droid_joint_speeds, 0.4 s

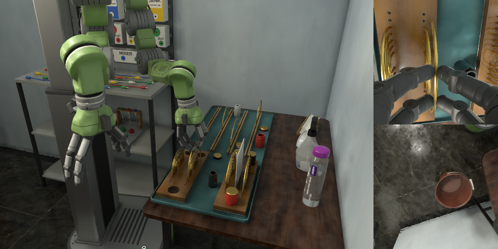R joints 70 -33 86 61 116 153 -16, 202 -536 275, 0 0 -100, 48 88 0, 126, tips 18 -74 147, 18 74 147, -18 74 147, -18 -74 147. L joints -56 17 10 75 133 119 4, 382 -195 137, 15 -3 -99, 97 -17 16, 0, tips 18 8 147, 18 -8 147, -18 -9 147, -18 8 146. Torso joints 775. Base. Camera 511 -1138 698, -14 88 -45, 99 16 -1

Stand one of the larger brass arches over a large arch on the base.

[0.00, 0.00, 0.00, 0.00, 0.00, 0.00, 0.00, 0.00, 0.000, 0.000, 0.000, 0.000, 0.000, 0.000, 0.000, 0.000, 0.000, 0.000, 0.000, 0.000, -0.03, -0.04, 0.01, 0.04, -0.02, 0.03, 0.03, 1.00, 0.000, 0.000, 0.000, 0.000, 0.000, 0.000, 0.000, 0.000, 0.000, 0.000, 0.000, 0.000, 0.000, 0.000, 0.000, 0.000]
